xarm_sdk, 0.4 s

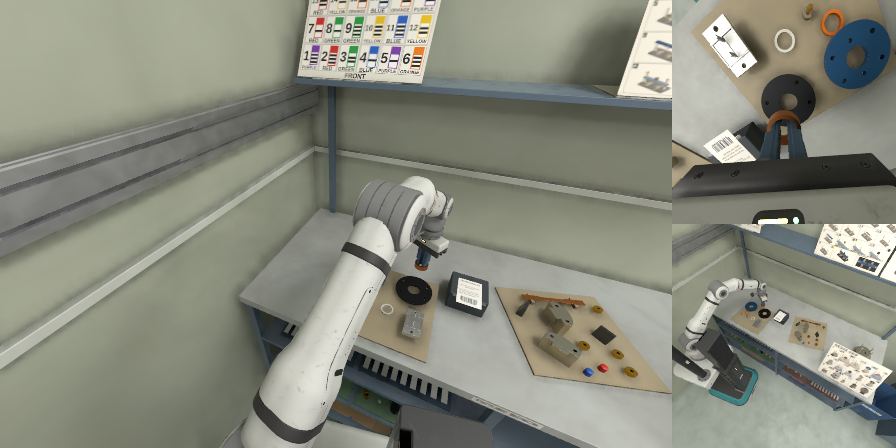R -196 -606 172, 0 0 -100, 75 -66 0, 9. Base. Head -77 36. Camera -58 64 780, 18 -79 -59, -98 -22 0
arm.set_servo_cartesian([-196.1, -606.0, 171.5, -179.9, -0.2, 48.5])
arm.set_gripper_position(68)
base.move(0.0, 0.0, 0.0)
head.move(-77.3, 35.8)

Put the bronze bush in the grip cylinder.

arm.set_servo_cartesian([-196.1, -605.9, 171.8, -179.8, -0.2, 48.5])
arm.set_gripper_position(105)
base.move(-8.3, -0.1, -0.1)
